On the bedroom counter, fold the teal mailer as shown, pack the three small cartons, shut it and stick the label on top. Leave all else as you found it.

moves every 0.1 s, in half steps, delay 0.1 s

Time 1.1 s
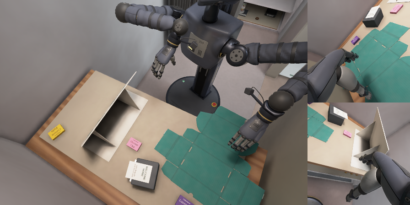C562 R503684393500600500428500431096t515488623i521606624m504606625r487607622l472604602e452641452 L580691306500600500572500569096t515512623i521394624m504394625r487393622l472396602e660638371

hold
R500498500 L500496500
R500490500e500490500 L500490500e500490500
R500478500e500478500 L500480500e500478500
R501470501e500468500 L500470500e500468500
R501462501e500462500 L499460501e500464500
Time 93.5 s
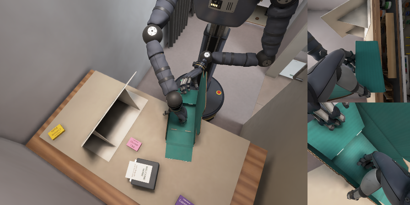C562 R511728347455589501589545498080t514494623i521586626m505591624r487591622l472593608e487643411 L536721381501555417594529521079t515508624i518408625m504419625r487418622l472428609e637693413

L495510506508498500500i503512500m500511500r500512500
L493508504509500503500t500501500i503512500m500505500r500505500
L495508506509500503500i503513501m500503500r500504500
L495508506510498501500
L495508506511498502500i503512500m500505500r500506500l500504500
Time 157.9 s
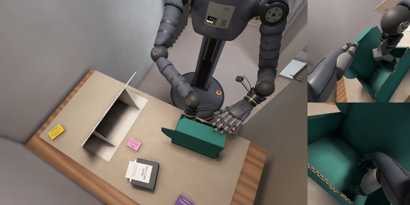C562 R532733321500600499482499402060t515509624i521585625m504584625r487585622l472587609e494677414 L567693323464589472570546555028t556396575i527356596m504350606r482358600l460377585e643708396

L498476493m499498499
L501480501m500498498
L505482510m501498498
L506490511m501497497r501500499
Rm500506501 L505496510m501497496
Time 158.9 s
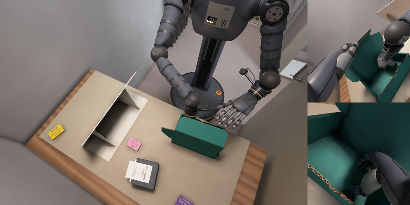C562 R532733321500600500482500402060t515509624i521585625m504584625r487585622l472587609e494677414 L568686326464589473570545555030t556396575i527356596m504346601r483356597l460377585e644706394

Ri499500500 Lt511508504i499505506m500503503r500500501
Lt523532520i497515515m500513512r501505506l501501501
Lt514562538i496524520m500530520r502515514l504505506
Lt480586545i496531521m500535519r504524517l508511512
Rm499506502 Lt441587531m500532512r504531518l509514514
Lt449558513i498514507m500520505l507510509
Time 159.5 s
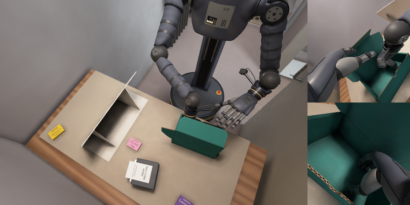C562 R532733321500600500482500402060t515509625i521585625m504585625r487585622l472587609e494677414 L568686326464589473570545555071t563468619i522385620m504379623r486375613l466384594e644706394

Rt505498500 Lt466530499m500510501r501514506
Lt486511497l502503502
R499528504 Lt493496500i500505502m500505500r500506500l502506504
R499516504 Lt497485501i500512502m500512500r500512500l502511507
R497496503 Li500511501m500512500r500512500
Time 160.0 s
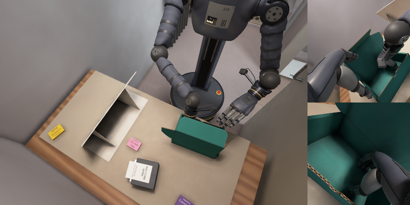C562 R532733321500600500482500402061t516509625i520585625m504585625r487585622l472587609e494677414 L568686326464589473570545555096t515508624i521396625m504396625r487396622l472396602e644706394

R496466502t501499500m500505502 L500502497t500489500i500511500m500512500r500512500
R497432500t497501500 Lt500493499i500509499m500512500r500512500l500506503
R503412506t496501500m501496499 Lt500496500i500509500m500505500r500505500l500509503
R506414517t496501500m501495498 Lt500497500i500504500m500505500r500505500
R514430538m500495498e473478502 L500508500503498497500t500497500m499500500
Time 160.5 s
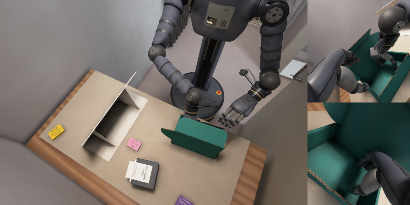C562 R532718322500600500481500402063t517508625i520585625m504588626r487585622l472587609e490672413 L568686326464589473570545555063t515492624i521414625m505413625r487413622l472410609e644706394

R519448553500500500500t499503500i501496500m500497499r500496500l500495500e468488511 L496518499507494493500t500491500i500502500m500502500
R500472544494498500500t500511500i501488500m500489500r500488500l500488500 L486530495512490487500t500498500m500501500
R475490526489496500500i500488500m500488500r500488500l500488500 L476542491518486481500t500502500i500501500
R447498522483494501500t500510500i500488500m500488500r500488500l500488500 L460550479522484479500m500501500
R424500525475492501500t500510500i500490500m500488500r500494500l500495500 L446554467522484479500
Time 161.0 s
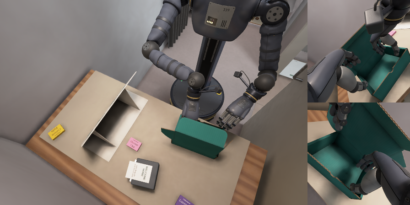C562 R531708332500600494483494402041t515518625i521573625m504575625r487574622l472575609e478672420 L565694324476595481569530565058t515489625i521416626m504415625r488415622l472413609e637705390

R412498530469492501500t500510500i500495500m500495500r500494500l500495500 L438554458520484478500
R411496531466490501500t500504500i500496500m500495500r500495500l500496500e421510596 L436554457520484478500
R412498524466490501500t500501499i500499500m500499500e433506596 L445560462518486481500
R418502514467490500500t500506498i500495499m500497499e448506588 L459568470514488485500e465478476
R428502496466488498500t500503500i500499500m500498500 L478576480507492493500e494492492
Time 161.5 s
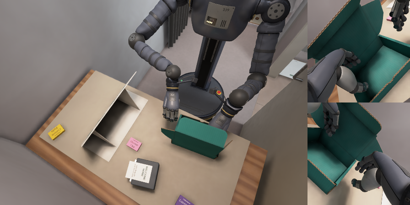C562 R507707338500593464492464407024t515526624i521565625m504566625r487565622l472568609e459676445 L550710315497600498562503578060t515490624i521416626m504415625r488415622l472413609e619699380

R434504477465488500500t500506499i500497500 L492580488
R439506465466488501500t501512497i500494498m500497499 L500578497500500500500
R445506460467486500500t500499500i500501500m500500501 L501570501
R456506456466486498500m500501500 L500556500
R469506454466488498500t499492502 L500544500
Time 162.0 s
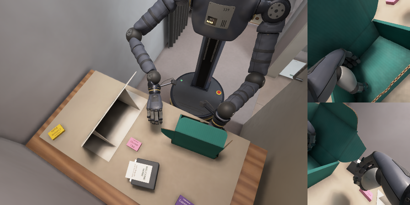C562 R490707329506577437502437423013t516535623i521561624m504564625r487565622l472567609e460682453 L548731313500600501561499580060t515490624i521416626m504415625r488415622l472413609e620702384

R484504455467488500500 L500528500
R494504456470490500500 L503524503
R497506465476494499500
R499506475484496499500
Li501500500
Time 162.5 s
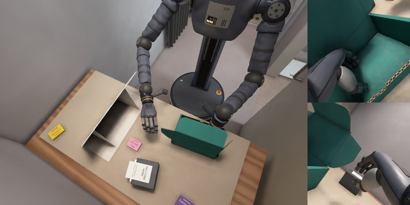C562 R486708318513558420508419443021t515529624i521564625m504565625r487565622l472567609e474694448 L547733312499600500561501580060t515491624i521416625m504416625r488415622l472413609e620702384

hold
hold
R501502496500500500500 Lm500499501
R501502493500498500500
R502498486500496500500 Li500499500m500498501
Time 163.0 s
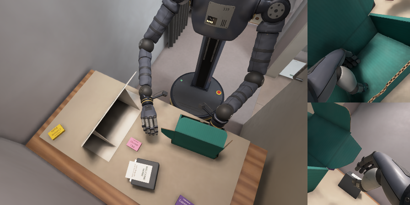C562 R487708317514557419509418444021t515529624i521564625m504565625r487565622l472567609e474694448 L547733312499600500560501580060t515491624i521416625m504416625r488415622l472413609e620702384

R506496479499492501500
R516496474499488501500
R525498476500486500500 L504524501t501499501
R531500493501488499500
R534500513503494500500
